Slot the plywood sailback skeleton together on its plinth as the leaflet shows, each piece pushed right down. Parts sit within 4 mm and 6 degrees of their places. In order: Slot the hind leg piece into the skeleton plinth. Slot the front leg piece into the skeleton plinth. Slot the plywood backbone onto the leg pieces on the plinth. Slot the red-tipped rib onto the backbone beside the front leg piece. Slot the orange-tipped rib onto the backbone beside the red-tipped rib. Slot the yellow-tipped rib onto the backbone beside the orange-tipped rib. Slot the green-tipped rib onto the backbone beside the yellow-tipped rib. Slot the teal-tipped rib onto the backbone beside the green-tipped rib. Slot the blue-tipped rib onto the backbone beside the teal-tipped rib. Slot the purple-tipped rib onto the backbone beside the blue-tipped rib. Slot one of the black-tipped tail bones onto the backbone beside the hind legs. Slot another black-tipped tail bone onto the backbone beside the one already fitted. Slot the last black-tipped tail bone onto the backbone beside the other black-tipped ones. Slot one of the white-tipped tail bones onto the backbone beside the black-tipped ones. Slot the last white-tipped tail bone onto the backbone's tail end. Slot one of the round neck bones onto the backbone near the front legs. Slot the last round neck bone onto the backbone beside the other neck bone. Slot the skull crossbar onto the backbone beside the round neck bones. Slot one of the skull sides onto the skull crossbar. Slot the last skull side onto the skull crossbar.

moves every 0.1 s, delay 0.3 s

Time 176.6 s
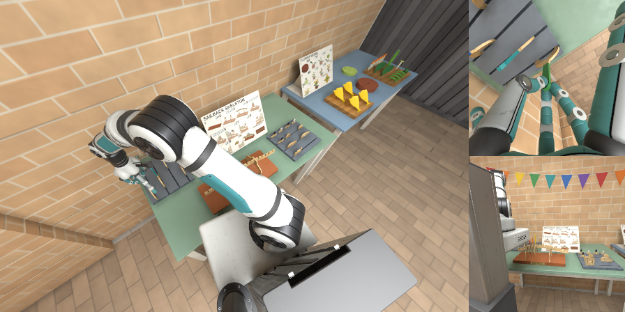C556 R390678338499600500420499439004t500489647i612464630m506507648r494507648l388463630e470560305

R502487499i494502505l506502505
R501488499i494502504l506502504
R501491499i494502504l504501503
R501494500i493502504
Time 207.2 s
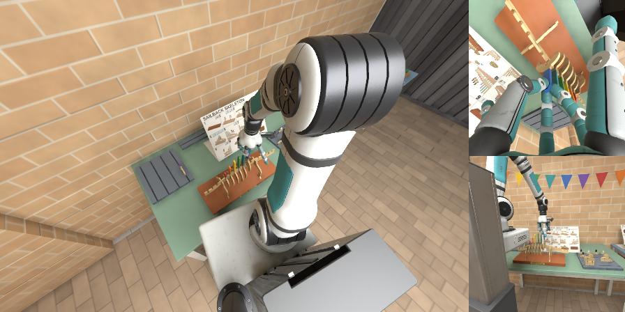C556 R517664368498600503418500443003t500491647i598468641m506508647r494508646l400468640e529531294

R500500501498498498500t501512492
R500501501t501512492
Rt501512493
R501501499t501512493
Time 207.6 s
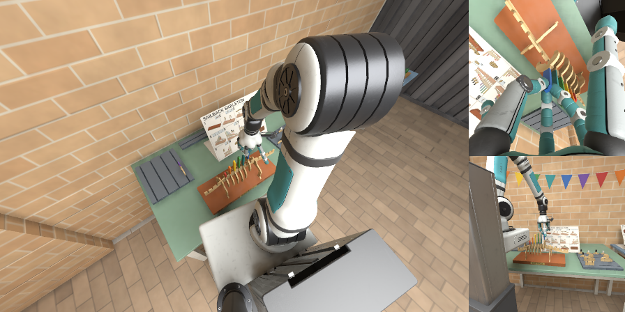C556 R517664368499600502418501442003t500491646i598468641m506508647r494508646l400468640e528531295

R501503499t501512493
R501505499t502513493
R501505500t502513493
R500505500t502513492
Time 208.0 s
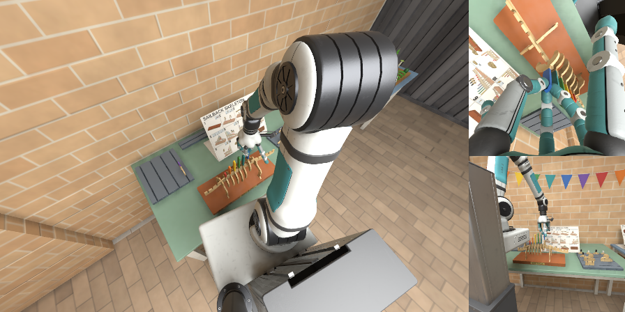C556 R517665368500600501419501442003t500491646i598468641m506508647r494507646l400468640e528531296

R500505499t502513492
R501505499t502512492
R501505499t502512492
R501505500t502512492
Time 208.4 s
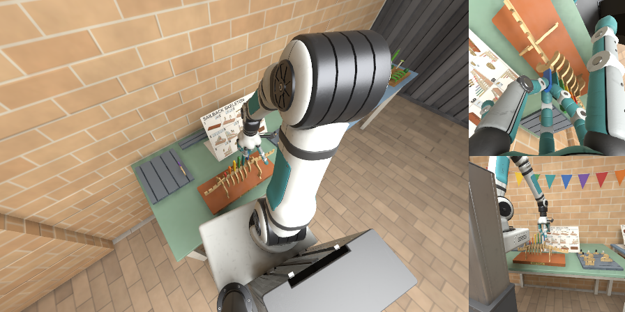C556 R517667368500600501419501442003t500491646i598468641m506508647r494508646l400468640e528531298

R501505500t502512492
R501505500t502512492
R501505499t502512493
R501505499t502512493
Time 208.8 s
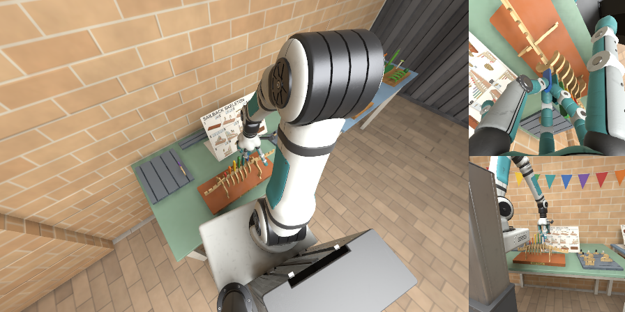C556 R517670368500600501419501442003t500491646i598468641m506508647r494508646l400468640e528532300

R501505500t502512493
R500505500t502513493
Rt502513493
Rt502512492
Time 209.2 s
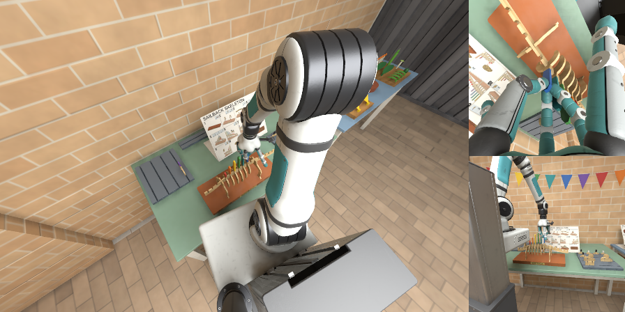C556 R517673368500600501419501442003t500491646i598468641m506508647r494507646l400468640e527533302

Rt502512492
Rt502512492
Rt502509495i501500499m494495496r509490492
Rt500503499m498498499r503497498
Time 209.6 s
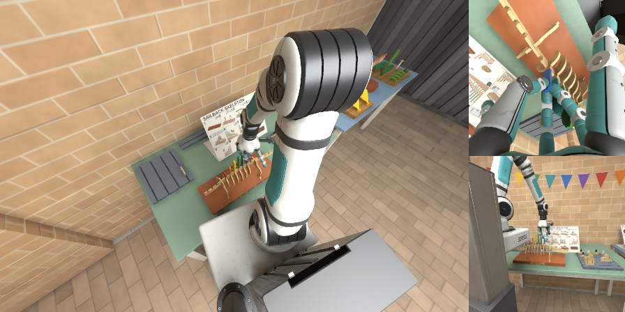C556 R517674368500600501419501442003t500491646i598468641m506508647r494508646l400468640e527533303

Rt500499500i501500500m500501500r500501500
Rm500501500
Rt500500499m500501499r500500499
Rt500499499m500501499r500500499
Rt500497500m501502500r498502500
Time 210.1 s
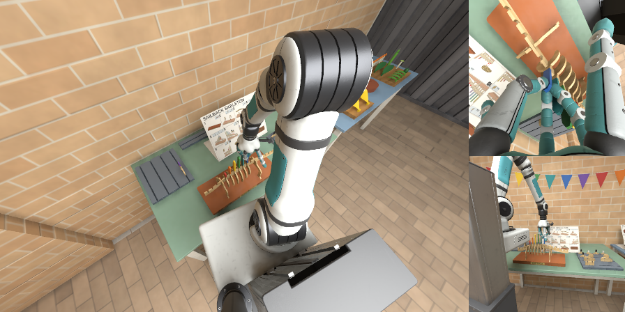C556 R517674368500600501419501442006t500489647i596468642m507509647r493509647l400468640e527533303

Rt500493500i505498497m503505500r496505500l496499497
Rt500493500i510497493m504506500r496506500l493498495
Rt500495500
Ri508498493l494498495
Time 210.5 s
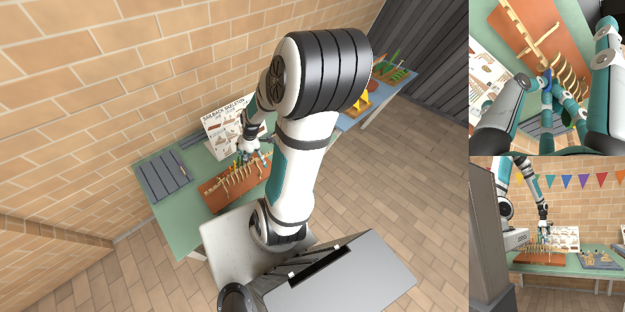C556 R517674368500600501419501442010t500487646i598468641m508511647r492510646l400468640e527533303

Ri507498494
hold
Rl496498497
Rl496499497
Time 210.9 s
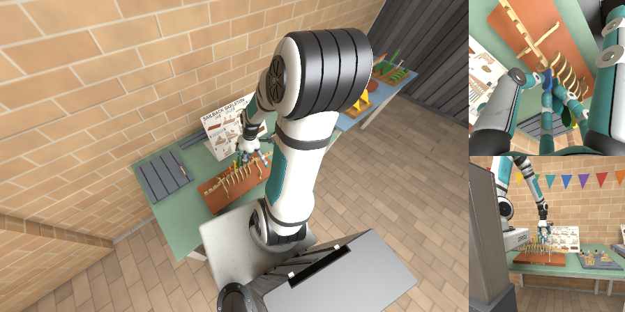C556 R517674368500600501419501442022t500481646i608465633m512516647r489515646l393466635e527533303

Rl496498496
Rl497499497
R501499499
R501498499l498499498
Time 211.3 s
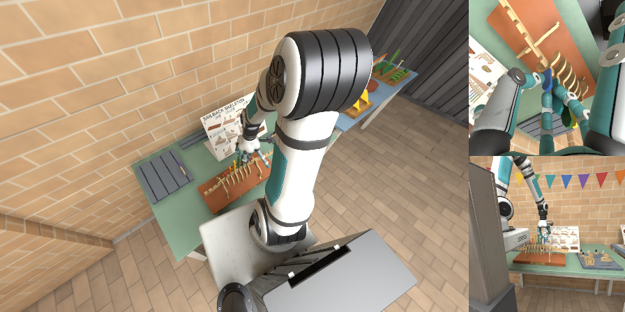C556 R517674368500600501419501442023t500481646i612464630m512516647r489515646l389464631e527533303

R501494499l497499497
R501489500
R501477500l499500499
R499466499l499500499
R491464495i500500499
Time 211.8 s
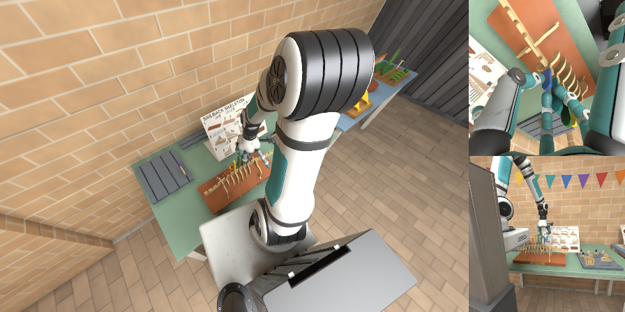C556 R517672368500600501419501442023t500481646i612464630m512516647r489515646l388464630e527532301

R480469492l498499498
R465481490
R452492488499499500500
R443498488i502499498l499500499
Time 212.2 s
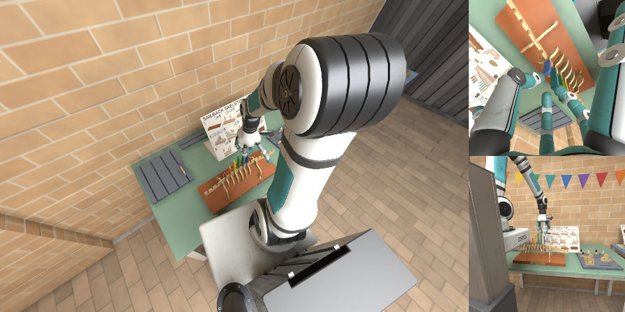C556 R514659367500600502419501442023t500481646i611464631m512516647r489515646l389464631e529530289

R440500490i502499498
R439501494
R439504497i504499496
R439514501499499501500l498499498
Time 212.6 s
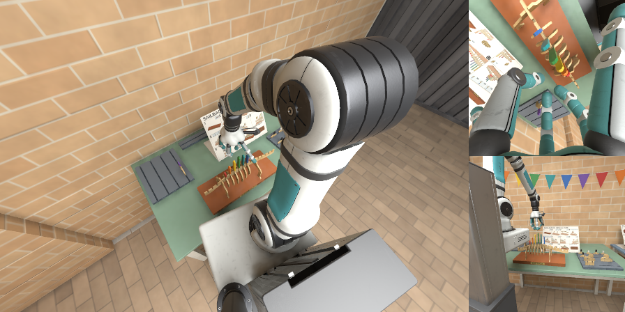C556 R493655362501600501419502441023t500481646i608465633m512516647r489516646l388463630e525530290

R440525505i503499498
R440537509
R440545512i504499496
R441550516500499502500i503499497
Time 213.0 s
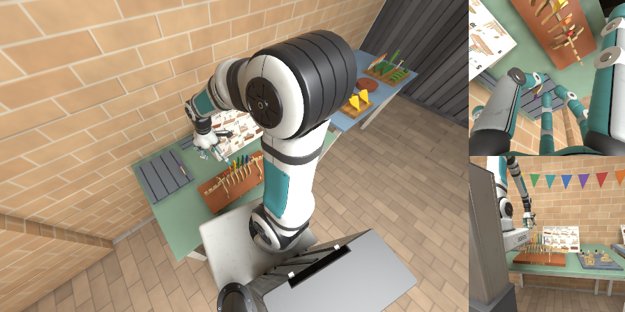C556 R466659361501600500420501440023t500481646i609465633m512516647r489516646l388464630e512534301

R444550519
R452546519
R461538517
R476525511
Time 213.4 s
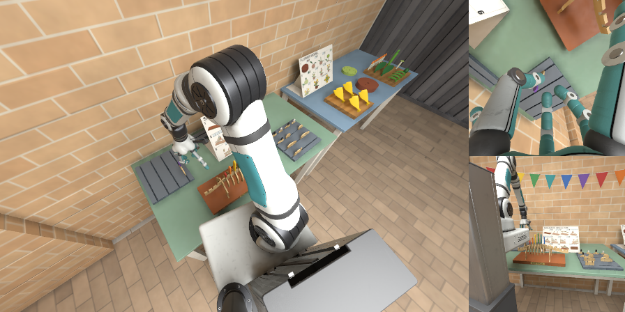C556 R440678367501600500420501440023t500481646i612464630m512516647r489516646l387463629e491549317

R488513506
hold
R500501501500500501500
hold
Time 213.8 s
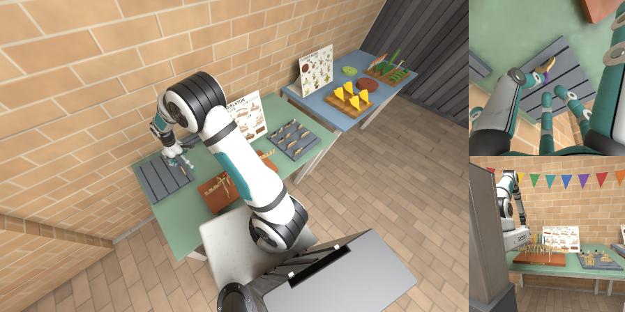C556 R425692373501600500420500440023t500481646i613464629m512516647r489516646l387463629e481561323

hold
R502507501t500501500m499499500r501499500
R502514501t500505500m497496500r503496500
R502514500
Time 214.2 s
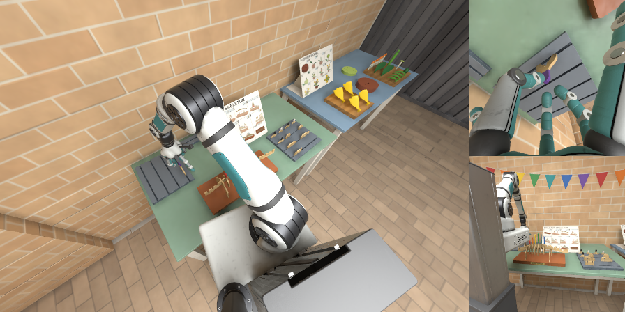C556 R424693373500600500420500440023t500481646i613464629m512516647r489516646l387463629e481561324

R501509500t500505500m497496500r503496500
Rt500505500m497496500r503496500
Rt500505500m497496500r503496500
Rt500505500m496495500r503496500
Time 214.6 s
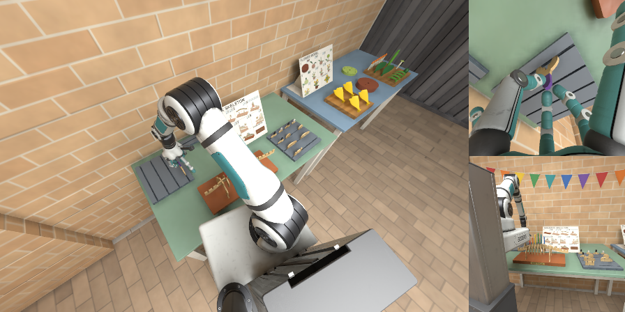C556 R425698374500600500420500440015t500485646i613464629m510513647r491512647l387463629e479564326

Rt500505500m496495500r503495500
Rt500501499m498498499r501498499
Rt500506496i498500502m496495496r504495496l501501501
R502498499t500512492i494502505m493491492r507491492l504502504
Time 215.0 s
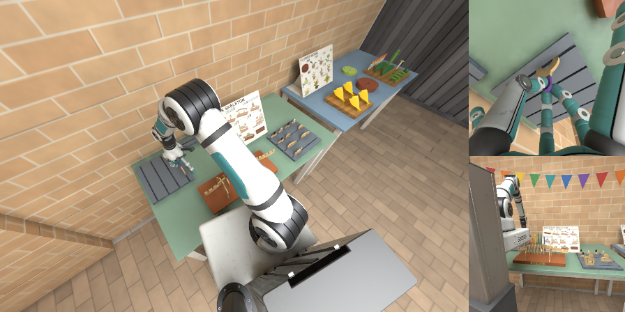C556 R424699374500600500420500440006t500490647i613464629m507509648r493509648l387463629e479564326

R501494499t500515490m492489491r509489491l507502506
R501490499t500514491i494502505r508490492
R501488499i494502505r508490493l506502505
R502488500i494502505l506502505
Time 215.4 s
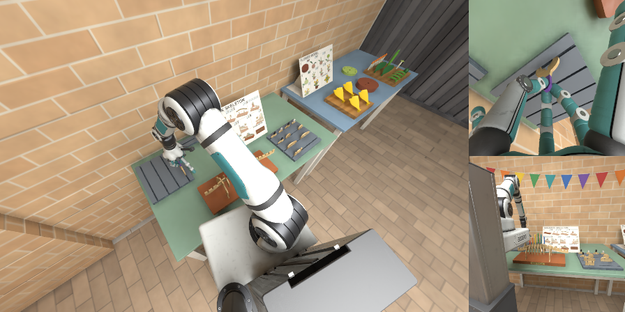C556 R425699374500600500420500440004t500491646i609464633m506508647r494508647l389464631e479564325

R501490500i494502504l506502505
R501494500i494502504l506502504
Ri494502504l503501502
Ri494502504r509490492
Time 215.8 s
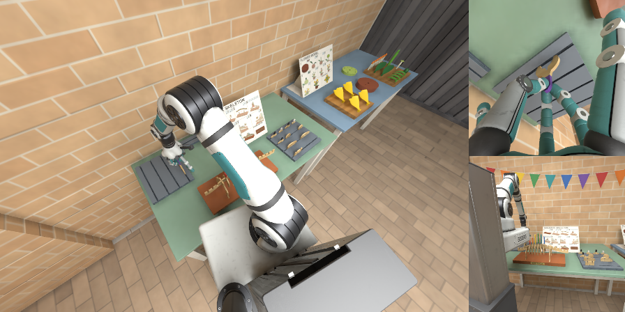C556 R425694374500600500420500440003t500491646i602467638m506508647r494508647l396466637e481561324

Rm492490493l503501502
R502498500
R505496501
R510491502
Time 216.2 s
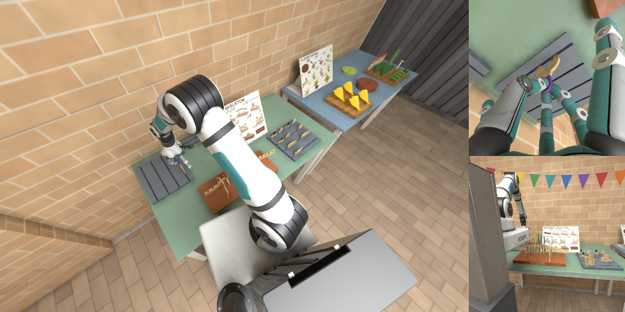C556 R425693374500600500420500440003t500491646i595469643m506508647r494508647l401468640e481561324

R522478506
R535466511
R549457514
R557453514
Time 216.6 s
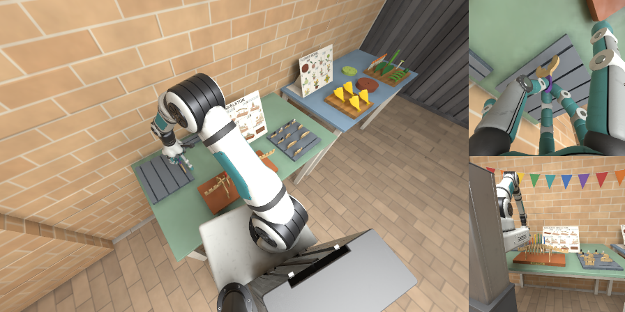C556 R428691375500600500420500440003t500491646i593470644m506508647r494508647l404469642e485558323

R561451512500501500500
R562451509
R562451505
R562452502
